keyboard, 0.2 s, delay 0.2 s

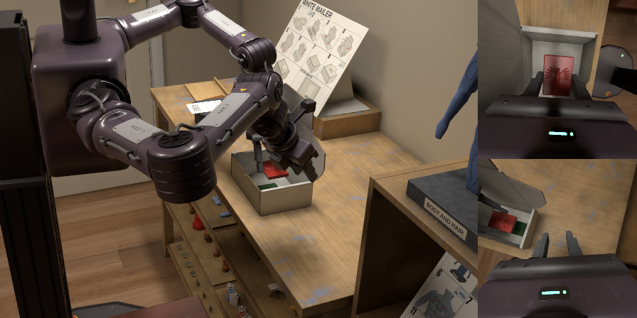R 154 656 1150, 43 82 37, 67 -1 -75, 34. L 94 741 1335, 10 96 -25, -94 0 -35, 55. Base. Camera 829, 1 48 88, 100 -1 0

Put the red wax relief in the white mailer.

L> a1 f24 s1 x10
